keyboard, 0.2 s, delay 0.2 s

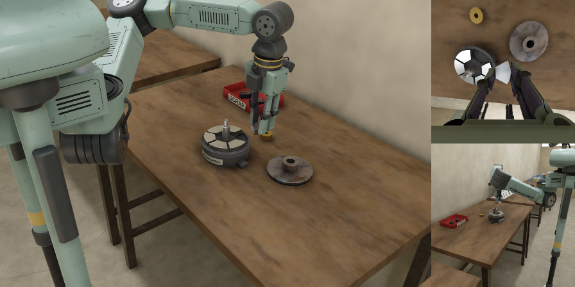R 109 508 868, -4 100 5, 64 6 -76, 29. Base. Camera 1404, 0 55 83, 100 0 0

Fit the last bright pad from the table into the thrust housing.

> a12 w22 q19 x29
